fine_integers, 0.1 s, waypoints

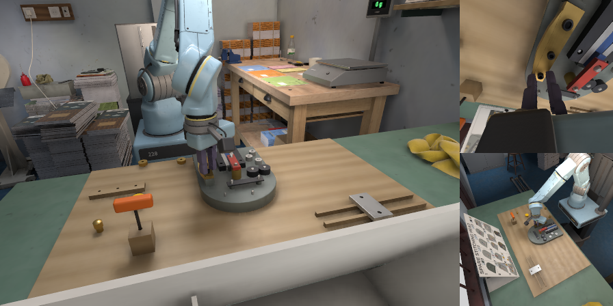R 534 94 77, 0 0 -100, -55 84 0, 15. Camera 1021 46 349, -88 19 -44, 23 97 -4
53398,9359,7728,8933,-30107,54,1469

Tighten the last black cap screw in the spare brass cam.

53688,9819,7715,21185,-23147,-2,1469
